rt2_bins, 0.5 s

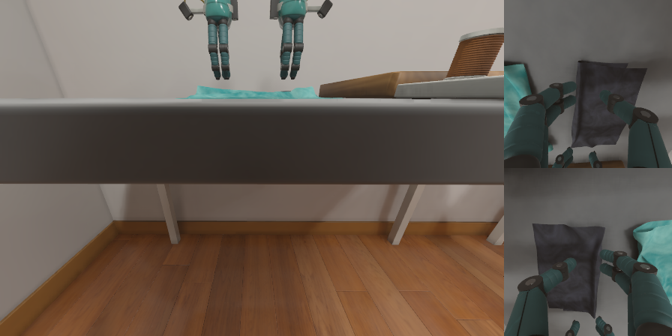R 651 -84 60, 8 0 -100, -100 -1 -8, 34, tips 0 -26 145, 12 25 147, -12 25 147. L 658 72 60, 8 -2 -100, 100 0 8, 34, tips 0 26 145, 12 -25 147, -12 -25 147. Base. Head 0 23. Camera 176 0 3, 92 0 -39, 0 -100 0

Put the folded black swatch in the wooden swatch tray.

0 120 128 126 128 135 128 185 128 128 128 128 128 128 128 128 128 120 128 127 128 135 128 186 128 128 128 128 128 128 128 128 128 128 128 128 128 128
